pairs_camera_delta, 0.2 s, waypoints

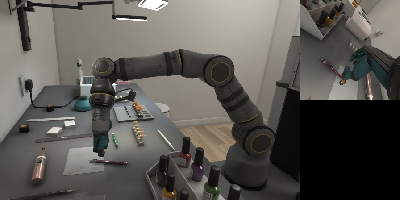R -120 134 517, -4 95 31, 0 31 -95, 11, tips 15 23 91, 15 56 92, 6 37 62. Base. Camera 1093, 4 -95 -31

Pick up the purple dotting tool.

position x=+10 y=+32 z=+32 rotation rx=+0.0 ry=+0.6 rz=-0.2 grip=-1 thumb thumb_x=+0 thumb_y=+0 thumb_z=+0 index index_x=+0 index_y=+0 index_z=+0 middle middle_x=+0 middle_y=+0 middle_z=-1 | base forward=+0 left=+1 turn_left=+0.0
